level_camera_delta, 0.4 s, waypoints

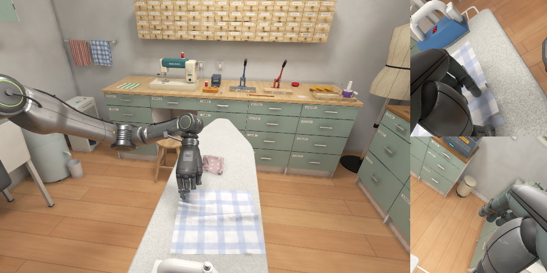R 52 -98 208, 0 100 0, 99 0 -14, 114, tips 18 -13 147, 25 124 148, 5 125 149, -15 125 145, -33 123 122. L -71 553 593, 0 100 0, 3 0 100, 31, tips 17 -22 148, 18 -89 149, 8 -52 88, -12 -48 79, -26 -47 71. Camera 1469, 0 48 88, 100 -1 0

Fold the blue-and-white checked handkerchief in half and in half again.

R500500500 L503520504501504500499t501499500i500501500m500500500r500500500l500500500
